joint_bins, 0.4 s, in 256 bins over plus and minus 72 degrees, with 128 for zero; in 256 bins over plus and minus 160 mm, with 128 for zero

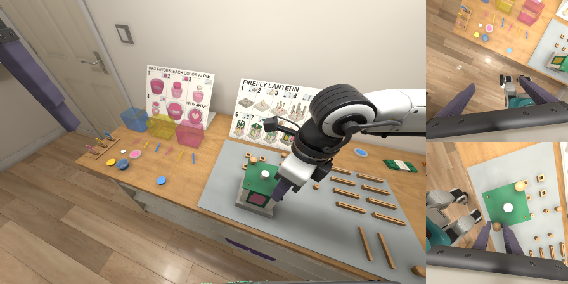R joints 110 54 -105 133 -81 83 -145, 322 -195 167, 0 0 -100, 68 -74 0, 34. L joints 155 57 -118 109 -50 108 -121, 331 290 403, 0 0 -100, 18 -98 0, 128. Torso joints 374. Base. Camera 151 -3 544, 70 -3 -72, -4 -100 0

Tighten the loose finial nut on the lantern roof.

128 128 128 128 128 128 129 31 128 128 128 128 128 128 128 255 128 128 128 128
